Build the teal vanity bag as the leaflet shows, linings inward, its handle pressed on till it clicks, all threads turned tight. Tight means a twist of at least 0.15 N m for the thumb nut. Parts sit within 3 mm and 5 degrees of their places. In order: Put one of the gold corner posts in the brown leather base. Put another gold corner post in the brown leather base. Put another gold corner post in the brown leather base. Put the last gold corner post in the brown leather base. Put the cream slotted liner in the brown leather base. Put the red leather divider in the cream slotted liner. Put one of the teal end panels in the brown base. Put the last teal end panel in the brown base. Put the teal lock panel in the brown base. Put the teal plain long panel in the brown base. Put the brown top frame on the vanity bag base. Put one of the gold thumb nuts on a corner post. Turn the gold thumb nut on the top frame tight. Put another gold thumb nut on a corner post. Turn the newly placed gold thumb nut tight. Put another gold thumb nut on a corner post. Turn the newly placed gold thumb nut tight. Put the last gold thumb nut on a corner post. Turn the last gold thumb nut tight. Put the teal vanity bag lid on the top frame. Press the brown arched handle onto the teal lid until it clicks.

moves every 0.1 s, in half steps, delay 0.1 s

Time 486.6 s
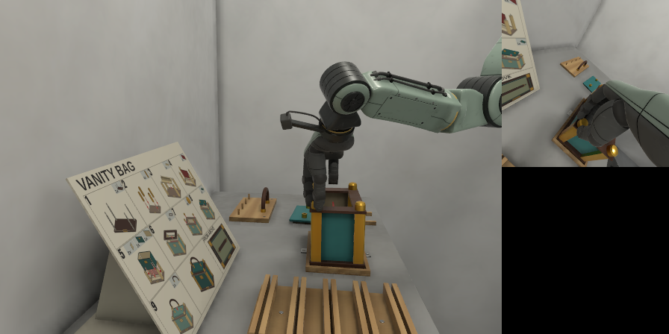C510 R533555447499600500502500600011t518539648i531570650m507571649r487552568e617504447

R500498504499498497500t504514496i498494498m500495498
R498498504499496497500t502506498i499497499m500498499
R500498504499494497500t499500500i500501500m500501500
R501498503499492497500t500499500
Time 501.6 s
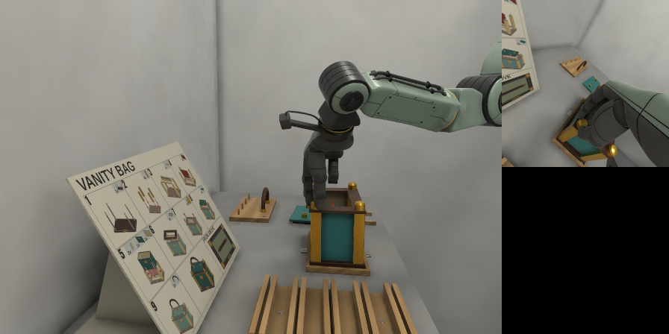C510 R533555447499600500502500600012t516540648i531570650m508571649r486551567e617504447

Rt506512497i498494498m500496499
Rt502505499i499498499m500499499
R498500504498496499500t500499500i500501500m500501500
R499502502498494499500
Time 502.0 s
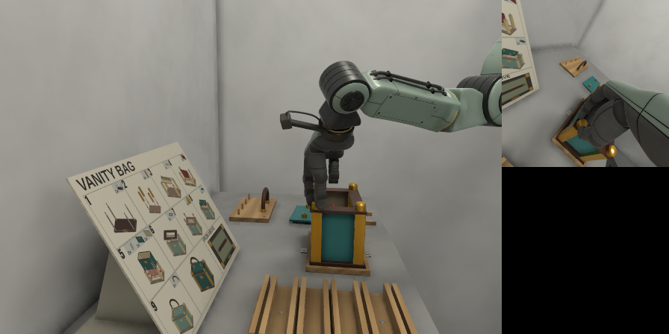C510 R533555447499600500501500600014t516538648i531571650m508571649r486551567e618504447

R500502500501492498500i500501500m500501500
R500502500501490498500t501501500i500502500m500501500
R501504498501484498500t501499500i500503500m500503500
R500504500501462498500t502496500i500507500m500507500r500499503
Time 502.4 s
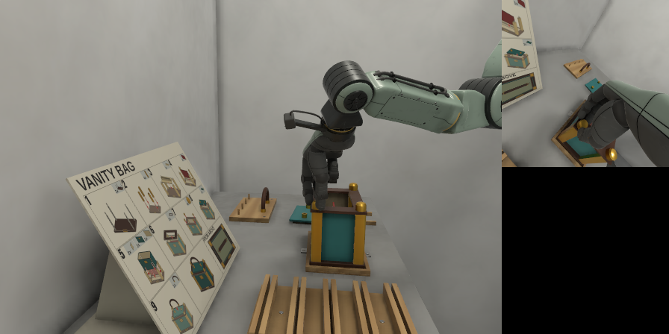C510 R533555447499600500493500600018t516536648i531573650m508573649r486551567e620506447

R500502500498436499500t504495500r501498507
R504500502498422499500r501498509
R504498502500420500500t502500500r501498508
R502500501500420500500r500499505
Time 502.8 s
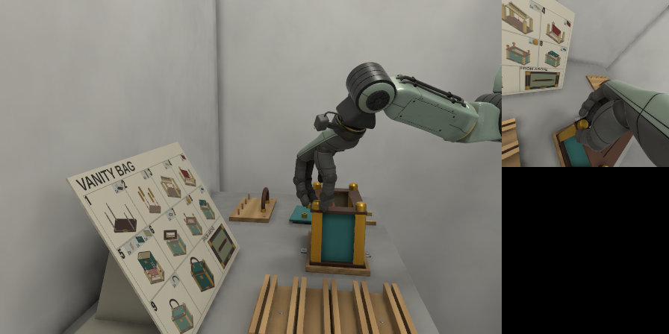C510 R533555447501600500448501585028t519532648i531579650m508579649r487549575e629513452

R500502500499424502500r500500503
R500502500499428502500
R500500500499430502500r500500501
R500500500499432502500
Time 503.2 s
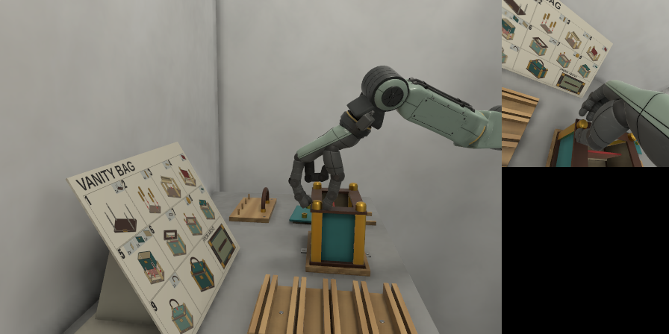C510 R533555447500600500407500537027t519533648i531579650m508580649r487549579e643520461

R502500501500436500500
R500502500498436499500m501500500
R498502499498436499500
R499500502498436499500
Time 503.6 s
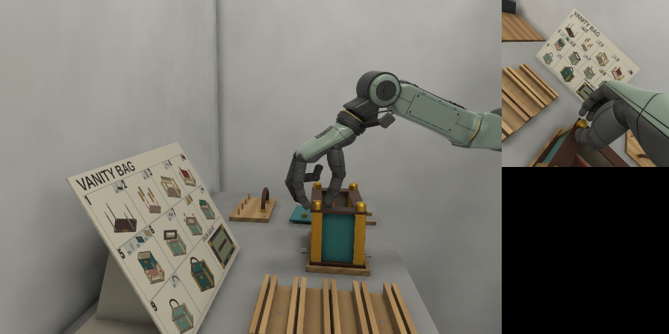C510 R533555447500600501401500488027t519533648i531579650m508580649r487548579e644521465

R501500503497450501500
R500500500497476501500
hold
R500500500
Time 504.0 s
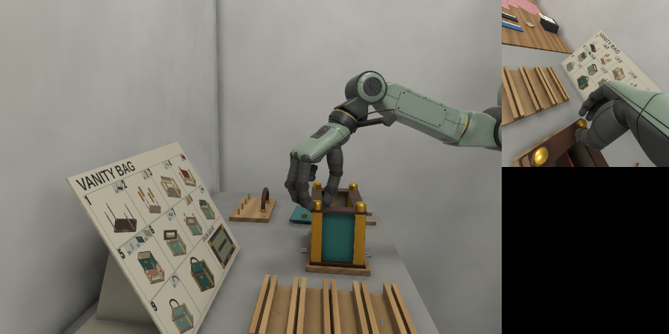C510 R533555447499600500406499466027t519533648i531579650m509580649r487548579e643520467

hold
Rt500501500i500498500m500498500
Rt500505500i500495500m500494500
Rt500508500i500491500m500491500
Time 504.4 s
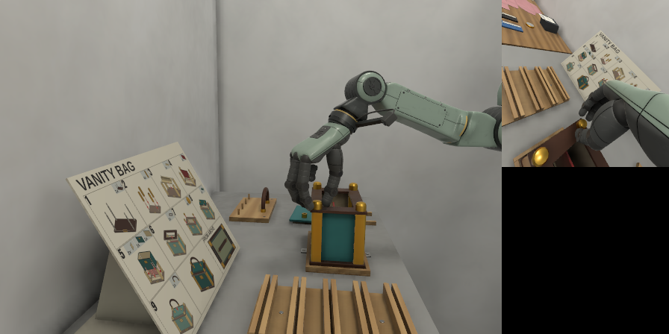C510 R533555447500600500406500466023t520535648i531577650m509577649r487548579e643520467

Rt500502500i500498500m499500500
Rt501506498i499500499m499500499r500500499
Rt502515495i499497498m499497497r500500496
Rt503524492i498492497m500491496
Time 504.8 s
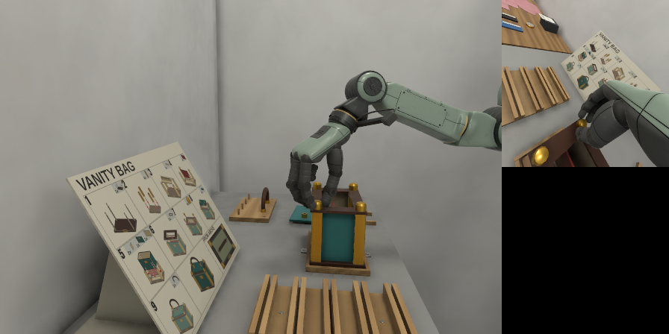C510 R533555447500600500406500466016t520538648i530573649m508574648r487548578e643520467

Rt502522492r500500496
R496498498500512500500t503522493i499490497m500492498r500500497
R496500498500538500500i499489497r500500497
R498500499500556500500r500500497
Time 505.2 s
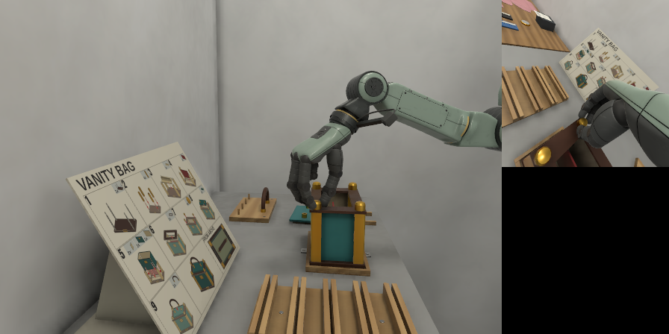C510 R533555447500600500404500473012t519540647i530572649m508571648r487548574e643521467

R499500497500562500500m499492497r500501497
R498500499502566501500t505522492r500501497
R496500498502568501500
R496500498500560500500t507522492r500501498
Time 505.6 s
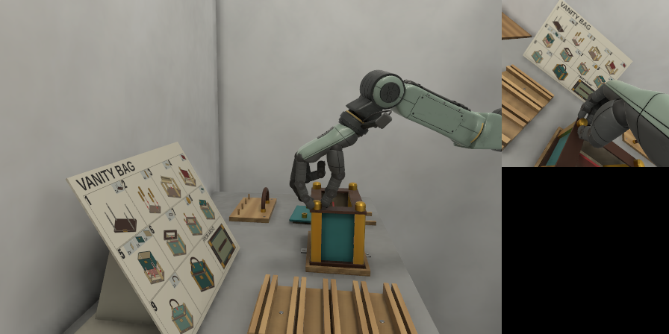C510 R533555447500600500402500521011t516541647i531571649m507571648r487549570e645521463

R497498501500536500500
Rt510522493m500492496r500501498
hold
Rt510522493r499501499
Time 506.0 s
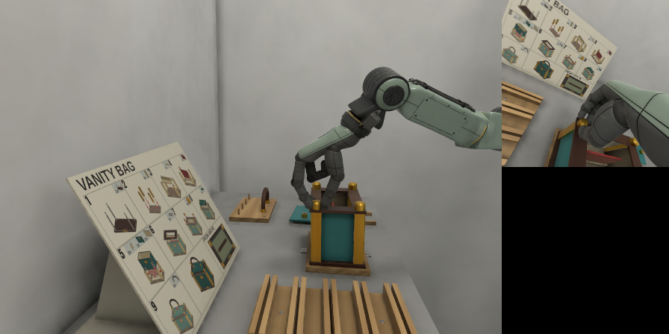C510 R533555447500600499409500541011t515541647i531571649m507571648r487550568e643520460

Rt507515495i498493497m500494497r500501500
R497500501502500501500t502505498i499498499m500498499r500500501
R497500501500498500500t499500500i500501500m500501500
R497500501500494500500t500500499r500499500
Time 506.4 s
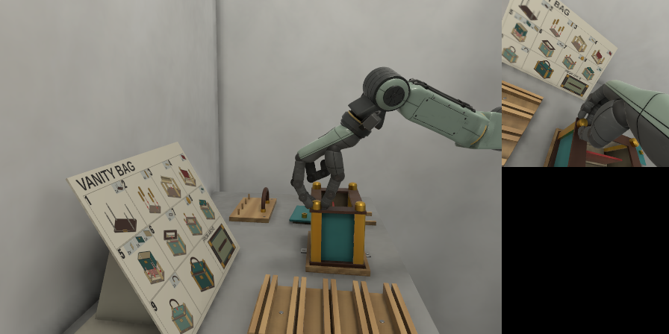C510 R533555447500600500409500541012t515539647i531571649m507571648r487551568e643520460

R497500501500492500500t501500500i500501500m500502500
R497500501500490500500i500502500
R499500502500484500500t501499500i500504500m500504500
R500500500500464500500t501499499
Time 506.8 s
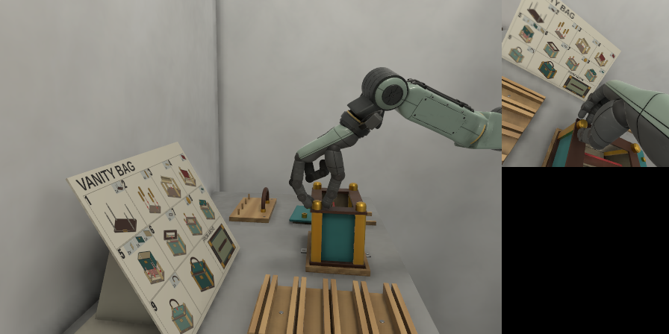C510 R533555447500600500406500534018t515536648i531573649m507573648r486550568e643520461

R500500500500444500500
R499500502500438500500
R499500502500436500500
R500500500497436501500
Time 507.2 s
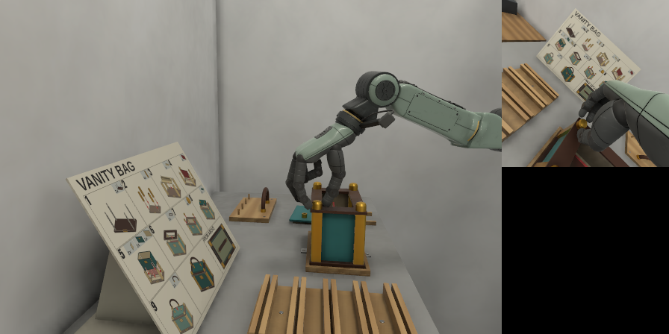C510 R533555447500600501401500487021t516535647i531576649m507576648r486550568e644521465

R500500500497452501500
R500498500500478500500
hold
R500500500
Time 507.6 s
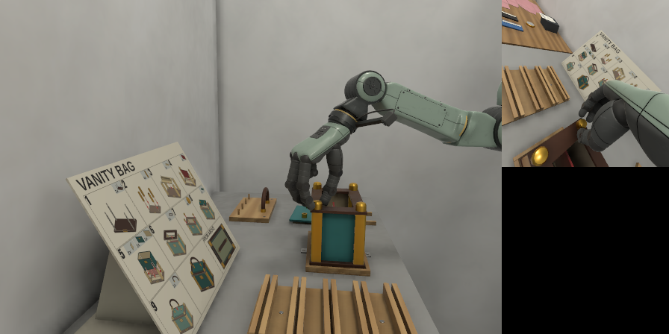C510 R533555447500600500406500465021t516535647i531576649m507576648r486550568e643520467

hold
Rt504499502i500500501m501500502r500498512
Rt504503502i500496501m501496502
Rt503507502i500493501m501493501
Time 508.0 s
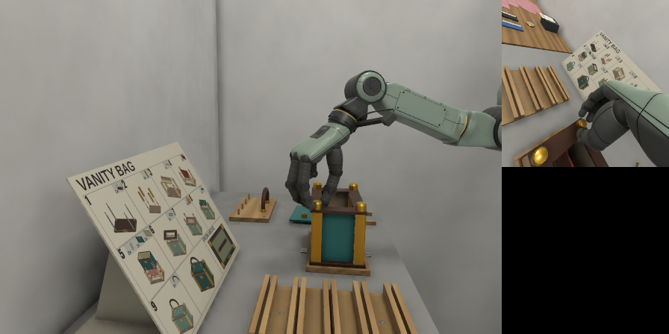C510 R533555447500600500406500466021t519535648i531575650m508575650r487548577e642520467

Ri500495500m500495500
Rt501502500m500499500
Rt501511496i499496498m500496498r500500499
Rt502520493i498491497m499491496r500500496
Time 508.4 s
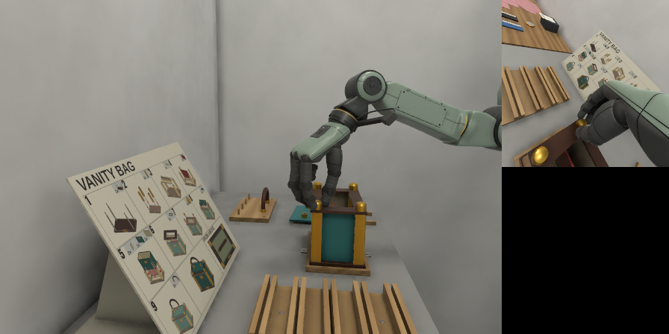C510 R533555447500600500406500466015t519537649i531571650m508571650r487548580e642520467

Rt503528489i498488495m499488494
R498500499500514500500t503527490m499490495r500500496
R498500499500540500500t503527490i498487495m500490495r500500497
R496500498499558502500t504526491r500500497
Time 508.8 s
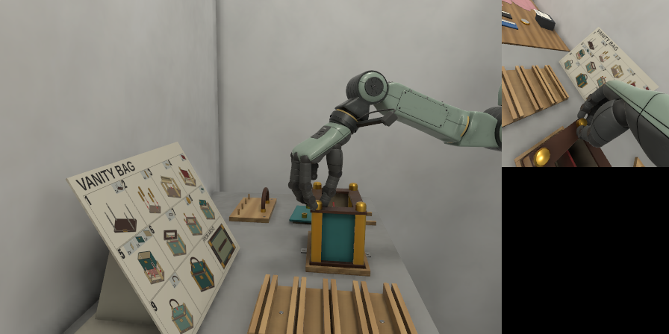C510 R533555447501600500403501474010t518540648i532570649m507568649r487548575e643520467

R496500498499564502500r500501497
R498500499500566500500t508526491m499489495r500501497
R498500499502568501500
R496498500502560501500t512525491r500501497
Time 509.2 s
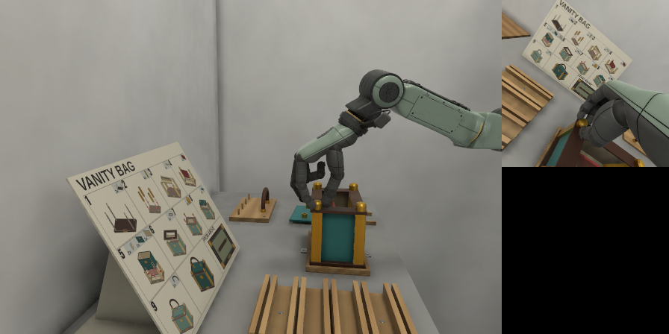C510 R533555447501600499402501522009t512541647i532568649m508570649r487549571e645521463

R497498501502534501500
Rt515525491m500487494r500501498
Rt516525491r500501498
hold
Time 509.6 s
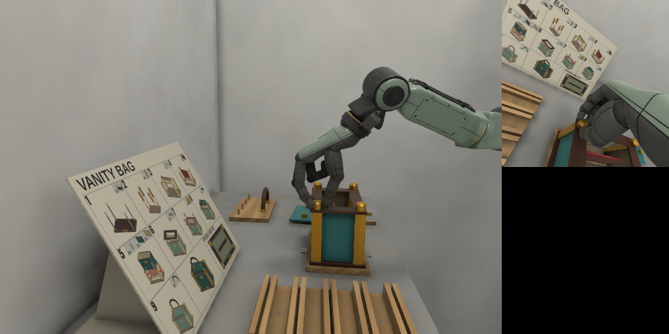C510 R533555447500600500409500542009t513540647i532568649m508570649r486551568e643520460

Rt510517495i497493497m499491496
Rt501504499i499498499m500498499r500500501
Rt499500500i500500499m500501500r500499501
Rt499500500i500501500
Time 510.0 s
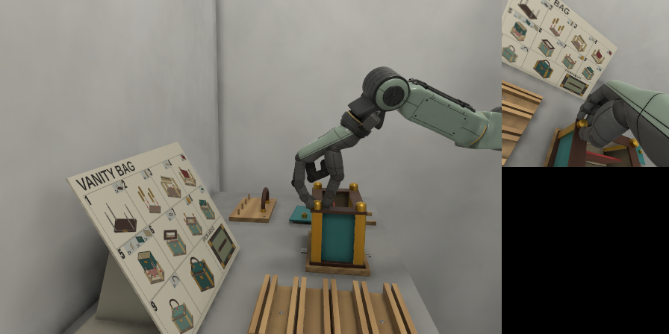C510 R533555447500600501409500542012t512538648i532568649m508570649r486551568e643520460

Ri500501500m500501500
Rt501500499i500501500m500501500
Rt501498499i500503500m500504500
Rt504495500i500509501m500507500r500499504
Rt507494501i499508501r500499506
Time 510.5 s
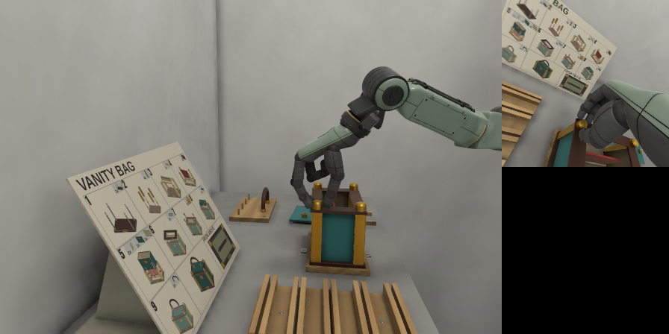C510 R533555447500600500409500542017t512536647i532571649m508573649r486550568e642520460

Rt506497501m500504500r500498507
R500496500r500499507
R500486500t502501500
R500470500i500501500r500500503
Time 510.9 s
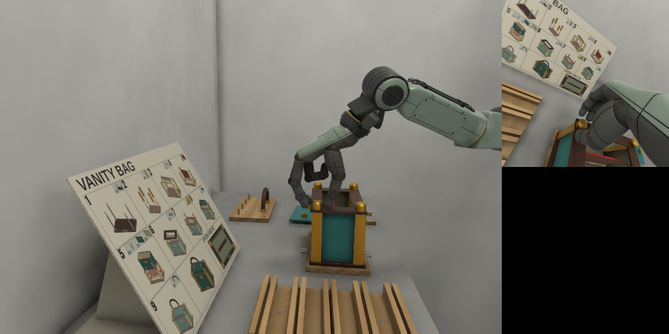C510 R533554447500600500409500542027t518532648i531578650m508579649r487548577e642520460

R500450500
R495442506500502500500r500500501
R483458527500512500500
R470482550500522500500
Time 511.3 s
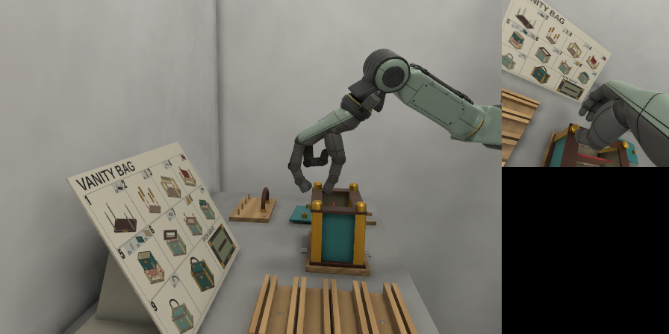C510 R532544448500600500410500544027t519533648i531579650m508579649r487548579e638518460

R457504568500528500500
R453518580501534498500
R461522583500536500500
R469522583502534501500
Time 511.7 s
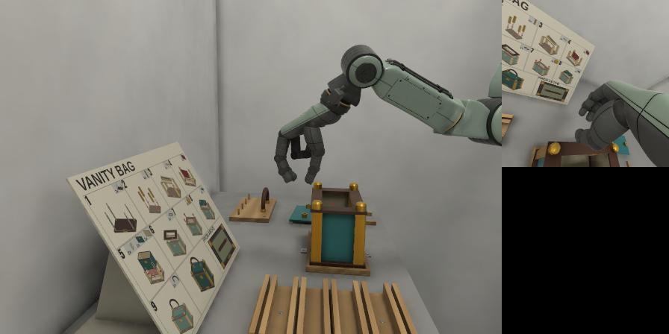C510 R524545462501600500420501561027t519533648i531579650m508579649r487548580e631515461

R479522581502534501500
R492520578502536501500
R503520577502536501500
R514522578502534501500
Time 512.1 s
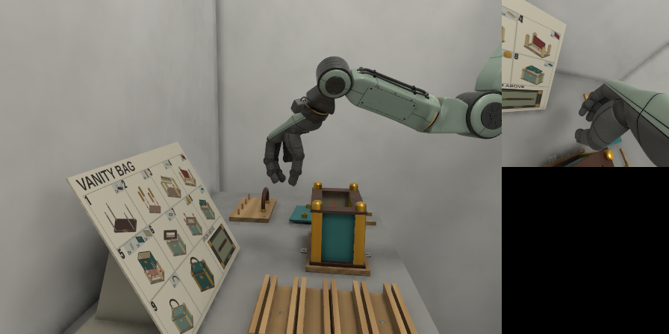C510 R519550482501600500443500582027t519533648i531579650m508579649r487548580e624511466

R526522576502534501500
R538522573502536501500
R547522573502536501500
R554522572501534498500
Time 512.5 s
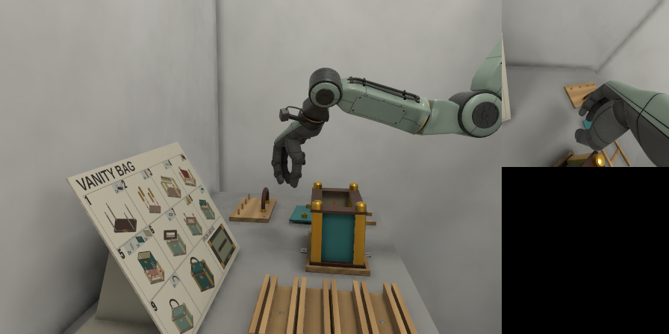C510 R526555499500600500467500594027t519533648i531579650m508579649r487548580e626513471

R560522569501534498500
R556526560502530501500
R534536536503518499500
R513534515501506498500
